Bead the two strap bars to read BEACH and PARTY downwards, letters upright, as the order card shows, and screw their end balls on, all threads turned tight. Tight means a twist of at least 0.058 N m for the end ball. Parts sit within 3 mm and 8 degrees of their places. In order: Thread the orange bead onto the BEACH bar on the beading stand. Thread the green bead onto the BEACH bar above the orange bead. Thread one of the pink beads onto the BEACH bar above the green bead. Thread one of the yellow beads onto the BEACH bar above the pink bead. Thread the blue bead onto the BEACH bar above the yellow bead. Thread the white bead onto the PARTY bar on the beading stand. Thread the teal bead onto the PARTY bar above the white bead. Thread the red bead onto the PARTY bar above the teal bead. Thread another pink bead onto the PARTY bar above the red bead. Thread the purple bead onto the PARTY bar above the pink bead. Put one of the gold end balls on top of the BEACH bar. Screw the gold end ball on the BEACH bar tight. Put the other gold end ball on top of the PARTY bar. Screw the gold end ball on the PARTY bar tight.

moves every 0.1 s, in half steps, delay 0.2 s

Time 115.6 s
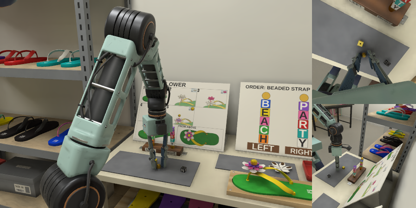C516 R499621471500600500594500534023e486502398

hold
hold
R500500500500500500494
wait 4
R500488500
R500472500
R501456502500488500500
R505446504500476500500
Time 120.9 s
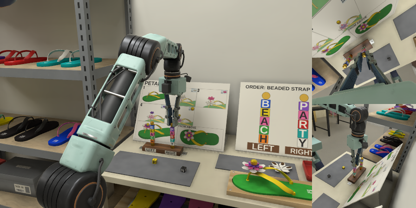C516 R514593506500600500572500431015e489517422

R503506501497606499500
R502506499500606500500
R502506499502606499500
R502506499500598500510
R502504499497562499509
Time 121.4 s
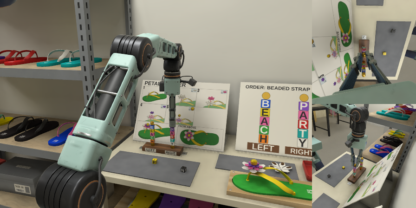C516 R514593506500600500483500402015e484516423

hold
R498500501500504500500
R500500500500492500500
R501500502500454500500e515502494
R501500502500412500500
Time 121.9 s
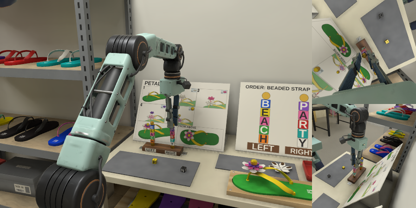C516 R515594505500600500439500420024e481516424

R500500500500392500500
R498500501500390500500
R498500501500388500500
R500500500500388500500
R500500500500388500500
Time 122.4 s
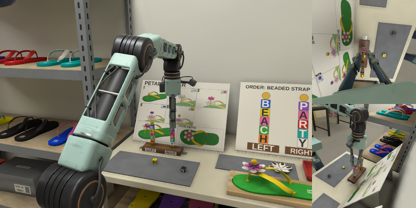C516 R514594506500600499510499400024e485516423

R500498500500388500500
R500498500500390500500
R500500500500390500500
R500500500500390500500e525508492
R499500498500388500500
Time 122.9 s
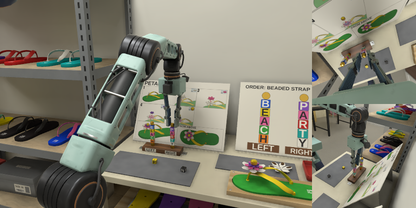C516 R514594506500600500591500459024e490517421

R501500497500388500500
R500500500500390500500
R500500500500390500500
R500500500500388500500
R500500500500390500500
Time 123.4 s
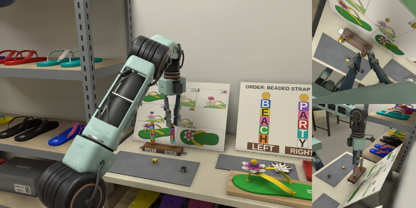C516 R514594506500600500582500558024e495519419

R501500502500390500500
R500498500500390500500e525514496
R500500500500396500500
R502500499500434500500
R500500500500476500500
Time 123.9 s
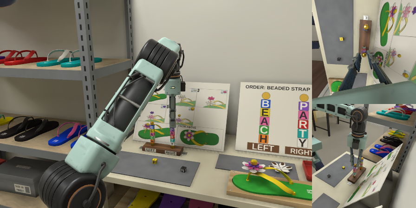C516 R514594506500600500492500600024e501522419

hold
R500500500500500500486
hold
hold
hold
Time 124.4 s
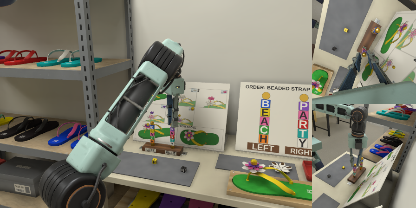C516 R514594506500600500463500593023e502523418

hold
R499500498500502500494
hold
R499500498500500500500
hold
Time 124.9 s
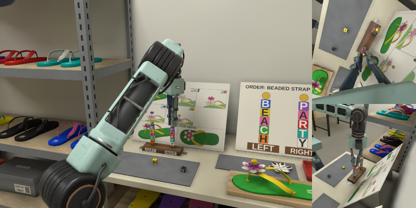C516 R514594506500600500463500593014e502523418

R501500497500508500500
R499500498500546500500
R500500500500588500500
R500500500498608501504
R500500500498610501500
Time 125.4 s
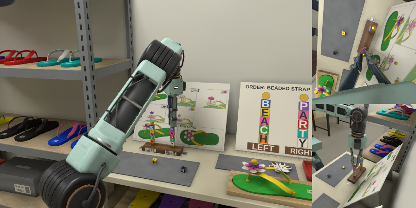C516 R514594506500600500486500599014e502522418

R500500500500610500500
R500500500499612498500
R500500500500610500500e485494506
R500500500500610500500
R500500500500610500500
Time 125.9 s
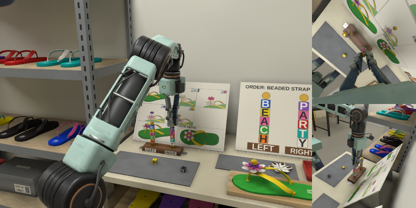C516 R514594505500600500578500562014e496519419

R501500502500610500500
R501500502500612500500
R501500502500612500500
R501500502500612500500
R503500501500612500500
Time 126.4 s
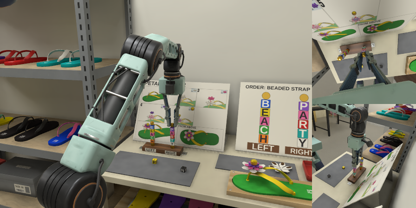C516 R514594505500600500593500464014e491517421

R503500501500610500500
R503500501500612500500e487498505
R503500501500612500500
R503500501500612500500
R502500499499612498500
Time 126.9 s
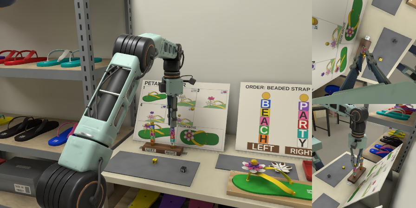C516 R514594506500600500516500401014e486516422

R502500499499604498510
R502500499500566500509
R502500499500522500500
hold
R498500501500492500500
